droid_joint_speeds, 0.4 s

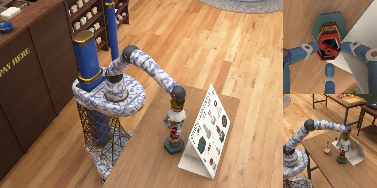R joints 19 32 11 78 -6 71 -23, 574 -110 155, 0 0 -100, 96 27 0, 43, tips 0 -30 147, 25 15 147, -25 15 146. Torso joints 512. Base. Camera 1087 -1041 1387, -45 57 -68, 80 60 -3

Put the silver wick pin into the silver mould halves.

[-0.24, -0.51, 0.02, 0.47, 0.09, 0.04, 0.56, 0.80, 0.000, 0.011, -0.003, -0.011, -0.006, -0.004, 0.008, -0.006, -0.004, 0.000, 0.000, 0.000, 0.000]
